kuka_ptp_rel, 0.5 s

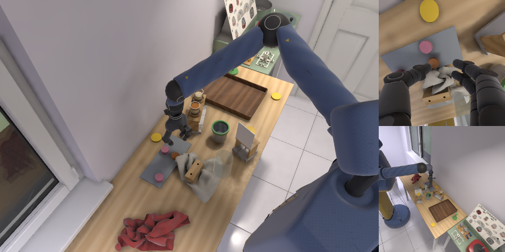R joints 107 9 -121 96 -60 13 -95, 749 66 118, 0 0 -100, 2 -100 0, 48, tips 0 -36 176, 15 34 178, -15 35 178. Torso joints 789. Base. Camera 27 481 1294, 51 -34 -79, -56 -83 0

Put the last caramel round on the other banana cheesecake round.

PTP_REL {A1 -2.67, A2 -3.28, A3 -2.02, A4 -0.77, A5 2.70, A6 -2.23, A7 -9.18}
GRIP(47.6)
